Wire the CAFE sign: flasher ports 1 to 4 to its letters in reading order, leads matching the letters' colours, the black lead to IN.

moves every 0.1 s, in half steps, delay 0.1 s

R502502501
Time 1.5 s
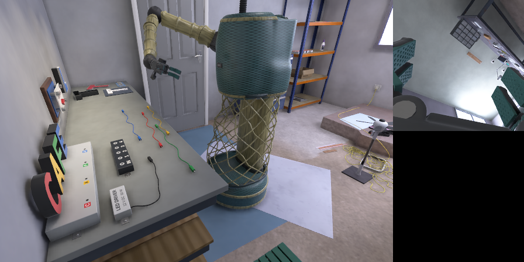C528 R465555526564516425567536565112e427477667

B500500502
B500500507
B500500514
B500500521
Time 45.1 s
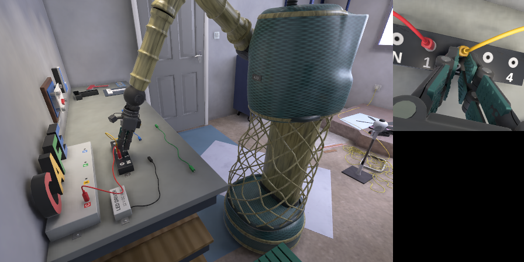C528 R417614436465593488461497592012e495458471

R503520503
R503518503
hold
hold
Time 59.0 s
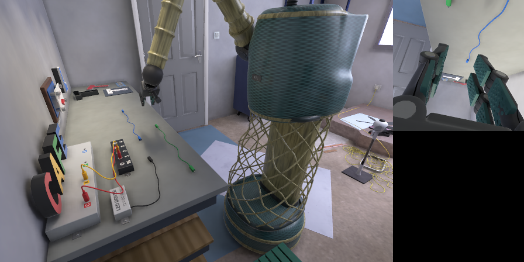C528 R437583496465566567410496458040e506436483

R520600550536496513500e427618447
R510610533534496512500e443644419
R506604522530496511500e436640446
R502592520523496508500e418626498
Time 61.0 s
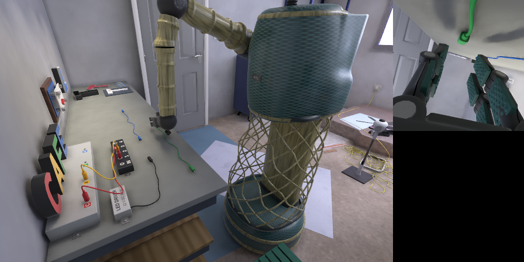C528 R440619509456535583411500453040e480479473

R503518508
R502522505
R503520503
R501516503502500501476
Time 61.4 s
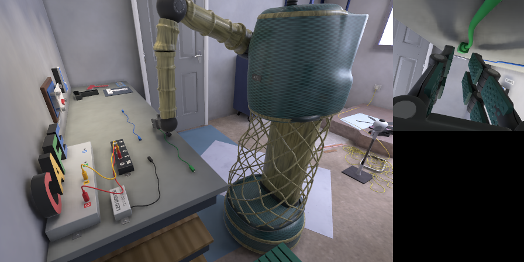C528 R440622509456535583411500454024e479482472

hold
hold
hold
R501500503498500499500
R502482501496500498500e499480513
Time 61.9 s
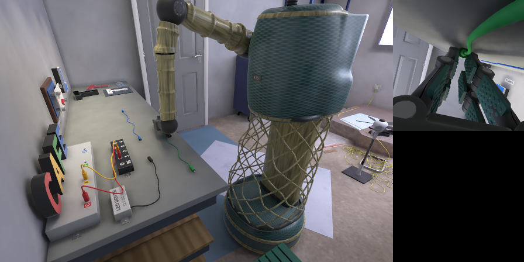C528 R440623510456534583411500454012e479484471

R499458497493502501500e503454523
R495440491480510502500
R490432483467518501500
R484430471458524502500
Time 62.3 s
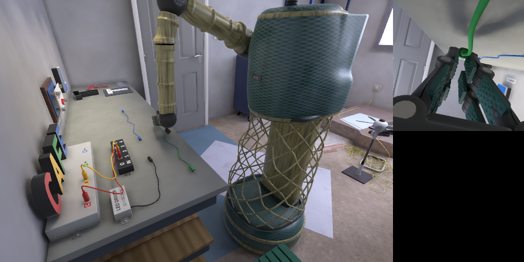C528 R439613507460543581409494458012e480467481

R481430463455526503500e499406604
R480432456453526504500e498418612
R476436455453526504500e498432610
R472442449453526504500e497448603
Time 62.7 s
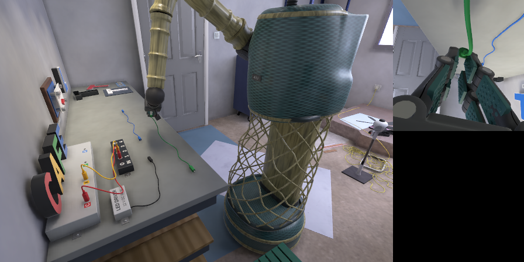C528 R435598498473567569404481480012e481448505

R468448443451524503500
R465460435451524503500
R463472430451526503500
R460484426453526504500e474514561
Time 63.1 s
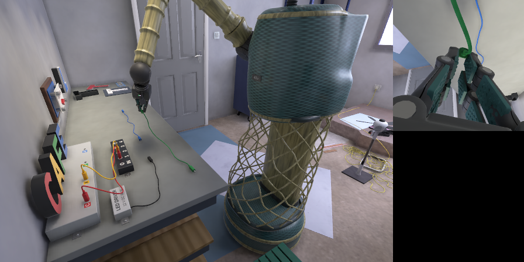C528 R428587485481587545403476507012e480442524

R459492424453524504500e468524554
R459502424451524503500
R459510424451526503500
R461522424451526503500
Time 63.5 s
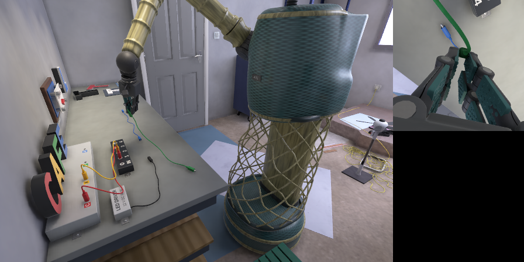C528 R419586467485598515408481533012e474447535

R464532428450524505500
R468542438455522504500e465550511
R473544451459520504500e467550506
R482540466468516504500
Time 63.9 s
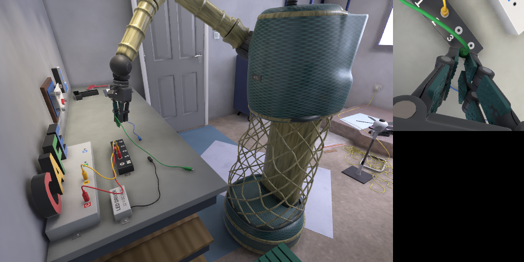C528 R412592454483598488415491552012e469453538

R490530478478512501500
R496518489487506501500
hold
hold
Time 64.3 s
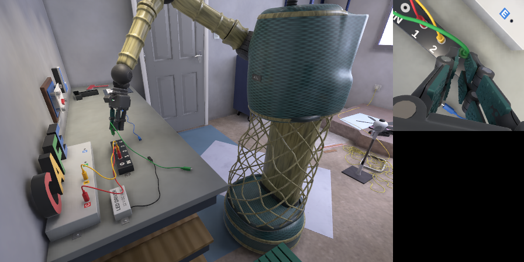C528 R408598448480594473420500560012e465458538

hold
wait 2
R500502504
R499504506
hold
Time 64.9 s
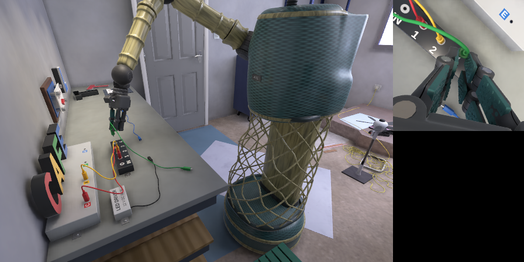C528 R408598448479594473420500560012e465459539

hold
hold
hold
R503526503
R503550503499502502500
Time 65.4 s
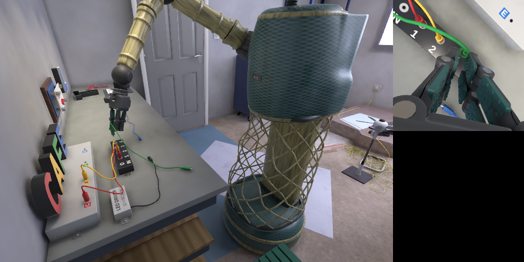C528 R408600448480594473420500560012e465460538

R501560503
R501554503
R502542505
R502528505
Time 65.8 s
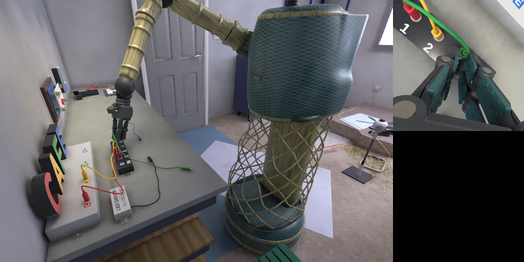C528 R408612449479594473420499561012e463464530

R501522503
R502522501
R503522503
R501526503
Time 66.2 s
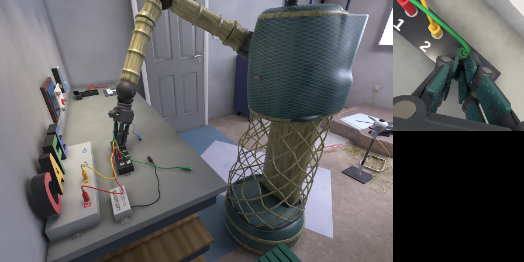C528 R408615449478593472421499561012e463465528

R501526503
hold
hold
R501506503
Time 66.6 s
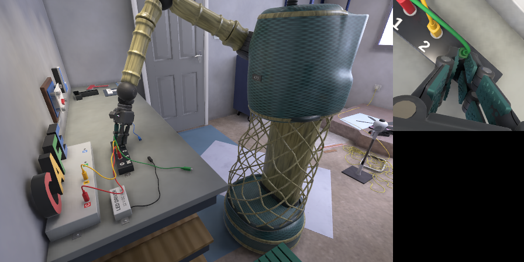C528 R408616449477593471420499561012e463466526

R501498503e493510510
R503496503e494510508
hold
R504496502
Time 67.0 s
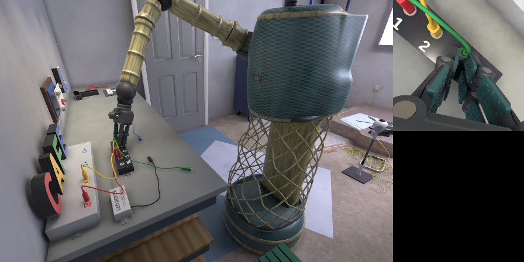C528 R408616449478594472420499561012e462466528

R503496503
hold
hold
R503498503
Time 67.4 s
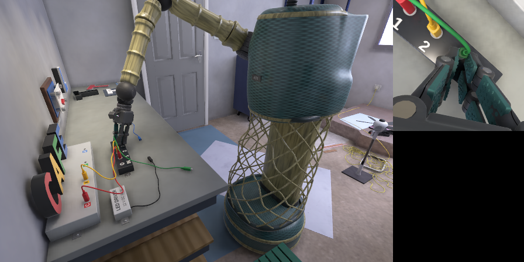C528 R408616449479594473420499561012e462466528

R503500503500500500517
R503502503
hold
hold
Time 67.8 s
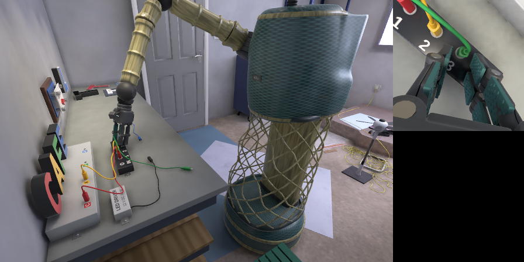C528 R408616449479594473420499561029e462467528

R502496501
R504474506
R508448512500500500511
R513422516
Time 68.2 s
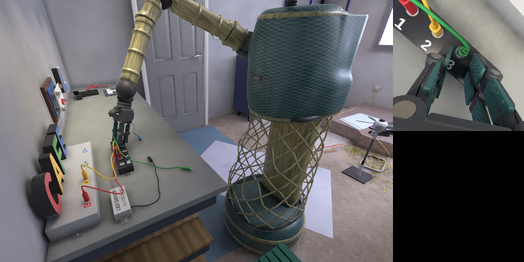C528 R409610450479594473420499561029e464462531

R520408515501504494500e516460559
R538416503507514479500e503484560
R558432488514522462500e493506536
R571458472515526454500
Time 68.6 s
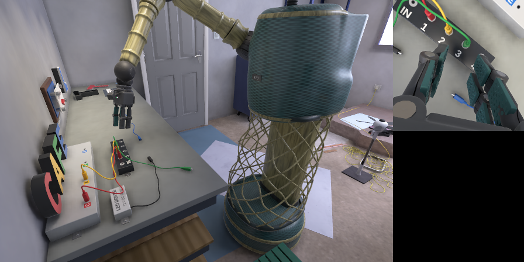C528 R417592450490597479427507568040e467456543

R579476458517526451500
R584488456517526451500
R584494456516528452500
R584500457514528452500e477550451
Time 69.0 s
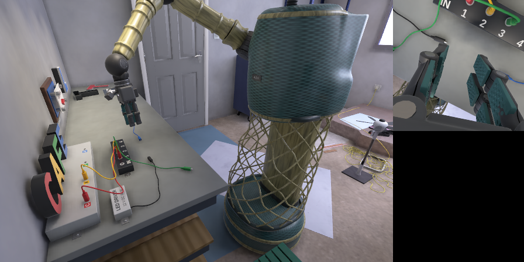C528 R435588440522597489448521583040e464460536

R585502454515528450500e475560452
R583510453517526451500e474566450
R581516454516526452500e475568448
R580526456514528452500
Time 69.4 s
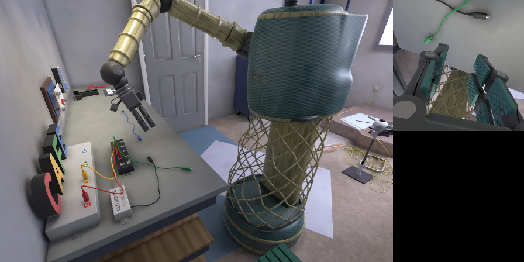C528 R452589429553585493475524594040e460471527

R579536458514528452500
R574544460515528450500
R569550462517528451500
R568556464516528452500
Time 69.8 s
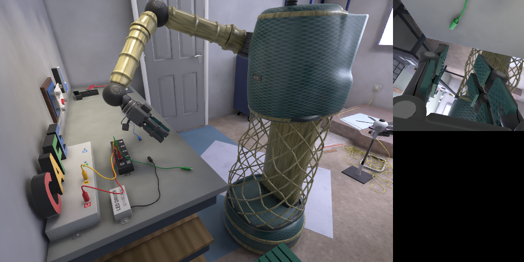C528 R468597420578562488502516599040e455489520

R565558465513528454500
R558564472512526457500e482616481
R548570479511522464500e487614486
R534564486507514479500
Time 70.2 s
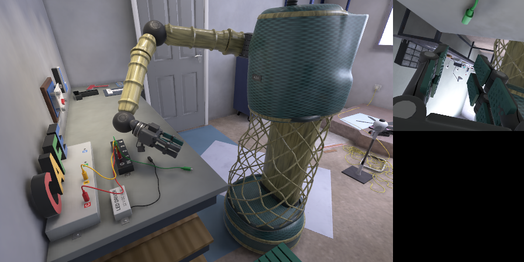C528 R481611413590537477523502597040e451511516

R523550492503506493500
R514526497
hold
hold
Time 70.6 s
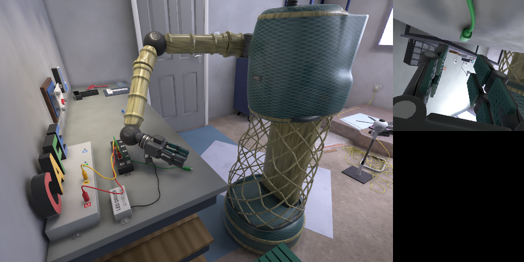C528 R484617411591534476526500597040e451517514

R498502504
R501504503498500499484
R504508500
R505514498500498500500
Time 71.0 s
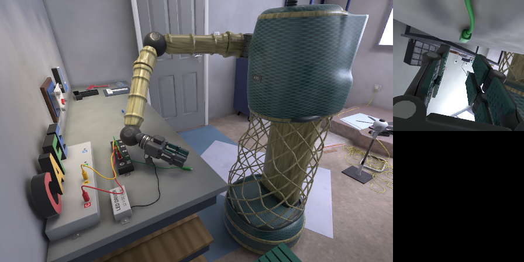C528 R484618411591534475526500597024e451518514

R505522498
R507526499
R504524502
R501518503500500500476
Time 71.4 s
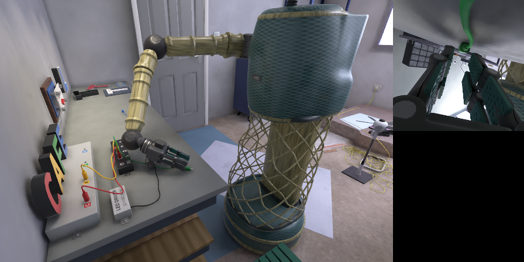C528 R485623411591534476525500597024e451521512

R501510503
hold
hold
R499498502
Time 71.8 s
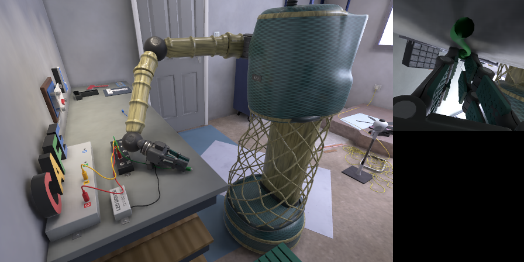C528 R485624411591534477525500597012e452522511

R498478504497498503500
R494454504493494506500
R481434505487484514500
R469426506480474522500
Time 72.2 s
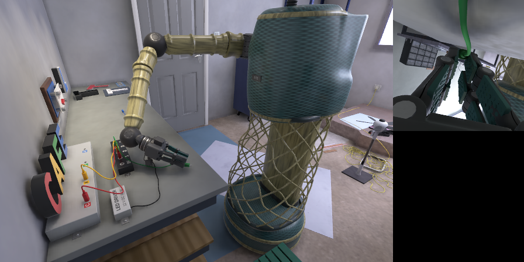C528 R482615411590538480519506598012e452514513

R454424506474468526500e508444491
R445424507472464529500e510446491
R438424508470464530500
R438428508470464530500
